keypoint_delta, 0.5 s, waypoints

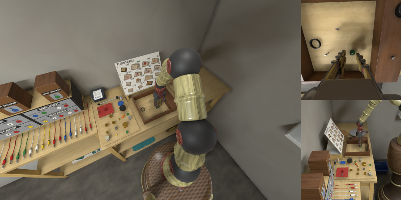R 74 832 558, 0 100 -1, 89 0 46, 36. Base. Camera 900, 0 80 59, 100 0 0

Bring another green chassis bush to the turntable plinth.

R425461433505501492495501508 B500500500
